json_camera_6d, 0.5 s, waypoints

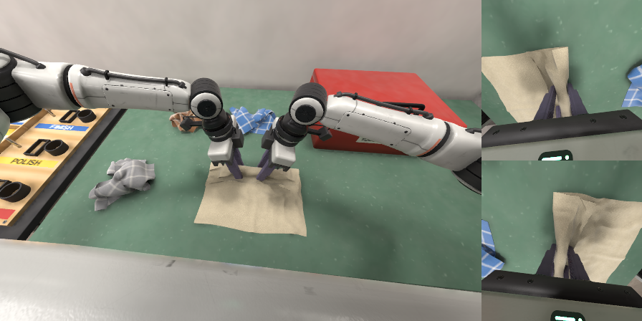R 65 34 526, -24 54 80, -12 80 -58, 30. L -6 30 531, 24 58 78, 11 -81 57, 30. Base. Head 6 54. Camera 1269, 0 -58 -81
{"right": {"position": [0.065, 0.034, 0.526], "rotation": [0.963, 0.239, 0.128, -0.122, 0.805, -0.581], "gripper": 0.030}, "left": {"position": [-0.006, 0.030, 0.531], "rotation": [-0.963, 0.051, 0.264, 0.115, -0.811, 0.574], "gripper": 0.030}, "base": [0.000, 0.000, 0.000], "head": [0.101, 0.949]}

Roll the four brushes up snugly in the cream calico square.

{"right": {"position": [0.065, 0.034, 0.526], "rotation": [0.964, 0.230, 0.135, -0.113, 0.811, -0.574], "gripper": 0.028}, "left": {"position": [-0.006, 0.030, 0.531], "rotation": [-0.965, 0.048, 0.260, 0.116, -0.806, 0.581], "gripper": 0.029}, "base": [0.000, 0.000, 0.000], "head": [0.101, 0.949]}
